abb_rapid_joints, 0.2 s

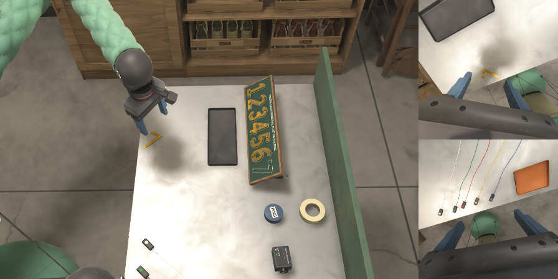R joints 108 51 -84 117 -71 102 -111, 635 -199 179, 0 0 -100, 0 -100 0, 110. L joints 132 66 -119 125 105 -87 21, 613 340 107, 8 1 -100, -55 -84 -5, 72. Torso joints 454. Camera 852 -357 1071, -7 55 -83, 100 8 -3
T_ROB_R: MoveAbsJ [108.0,51.0,-83.7,117.2,-70.6,102.4,-111.0], vmax, fine, tool0;
T_ROB_R: g_MoveTo 110.0;
T_ROB_L: MoveAbsJ [132.4,65.9,-118.8,124.6,104.9,-87.0,21.1], vmax, fine, tool0;
T_ROB_L: g_MoveTo 72.0;
Set_torso [454.3];

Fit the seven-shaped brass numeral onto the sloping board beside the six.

T_ROB_L: MoveAbsJ [130.1,67.5,-120.3,126.6,104.8,-86.5,27.5], vmax, fine, tool0;
